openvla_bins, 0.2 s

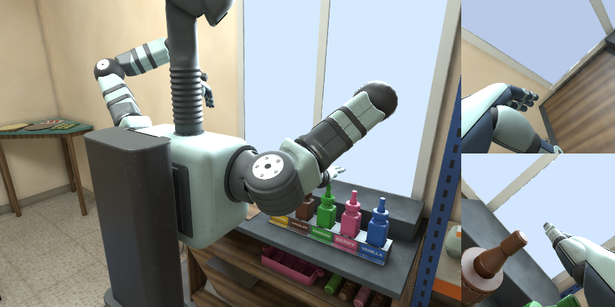R 323 118 1006, 32 72 62, 56 -67 49, 25, tips 47 87 62, 22 121 82, 4 129 86, -15 122 82. L -100 -180 1163, 2 95 32, -50 29 -82, 81, tips 13 10 103, 18 -89 104, 3 -89 105, -11 -90 102. Base. Camera 593, -2 -95 -32

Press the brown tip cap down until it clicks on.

106 122 146 129 126 126 79 128 128 128 128 128 128 128 128 128 128 128 128 128 128 128 128 128 128 255 128 128 128 128 128 128 128 128 128 128 128 128 128 128 128
